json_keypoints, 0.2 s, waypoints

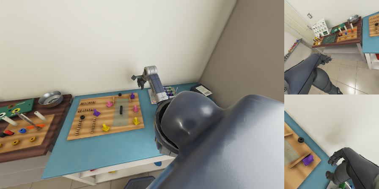R 489 -570 122, 1 0 -100, 87 -49 1, 22, tips 15 28 124, 23 65 126, 7 66 125, -10 41 66, -21 40 59. L 354 394 344, 0 0 -100, -100 0 0, 96, tips 15 12 123, 21 -106 124, 4 -106 125, -13 -107 122, -28 -104 102. Base. Head -52 44. Camera 83 -65 663, 44 -57 -70, -79 -62 0
{"right": {"points": [488.1, -570.3, 242.1, 470.5, -559.8, 122.0, 507.5, -580.4, 122.2], "thumb": [15.2, 28.2, 124.1], "index": [23.5, 65.3, 125.7], "middle": [6.7, 65.5, 125.3], "ring": [-10.2, 40.6, 65.8], "little": [-21.3, 39.7, 59.0]}, "left": {"points": [354.5, 394.1, 463.7, 296.2, 394.1, 343.8, 412.2, 393.9, 343.5], "thumb": [15.1, 12.1, 123.1], "index": [21.1, -105.7, 124.2], "middle": [4.0, -106.2, 125.3], "ring": [-12.5, -106.9, 121.6], "little": [-28.1, -104.4, 102.2]}, "base": [0.0, 0.0, 0.000], "head": [-0.906, 0.769]}

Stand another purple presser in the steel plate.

{"right": {"points": [522.7, -537.1, 233.6, 505.7, -525.4, 113.5, 541.2, -548.2, 113.7], "thumb": [15.3, 28.0, 124.2], "index": [23.9, 64.5, 125.6], "ring": [-10.3, 40.5, 65.4], "little": [-21.4, 38.7, 60.0]}, "left": {"points": [354.5, 394.1, 463.7, 296.3, 394.1, 343.8, 412.3, 393.9, 343.6]}, "base": [-0.1, 0.1, 0.000]}
